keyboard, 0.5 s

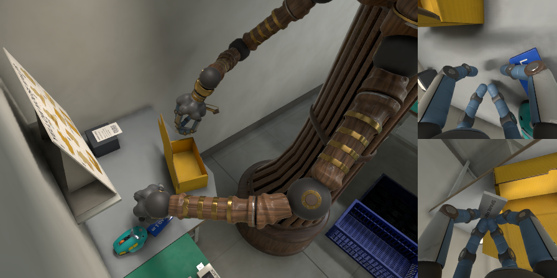R -80 864 832, -44 90 -4, -57 -31 -76, 15, tips 0 -34 178, 28 10 175, 9 1 176, -2 -9 176. L -177 969 509, -27 85 46, 84 44 -33, 44, tips 0 50 178, 42 0 182, 0 -13 179, -12 0 179. Base. Camera 1808, 5 75 66, 100 -6 0

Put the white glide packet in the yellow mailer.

R> d7 r1 s83 q8 x14 L> d21 s25 z4 thumb 0 3 1 index 5 0 -2
